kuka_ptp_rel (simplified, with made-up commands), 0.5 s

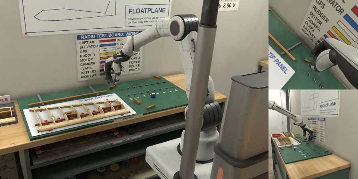R joints -3 21 96 11 29 -34, 739 92 60, 3 1 -100, 96 27 3, 22, tips 22 44 177, 33 88 178, 9 88 178, -14 57 94, -30 55 84. Torso joints 427. Camera -654 720 669, 80 -45 -40, -47 -88 4

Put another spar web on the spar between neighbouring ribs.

PTP_REL {A1 -0.11, A2 1.27, A3 1.48, A4 2.22, A5 -2.80, A6 -1.41}
GRIP(22.7)
SET_little({little_x -0.3, little_y 0.0, little_z 1.2})
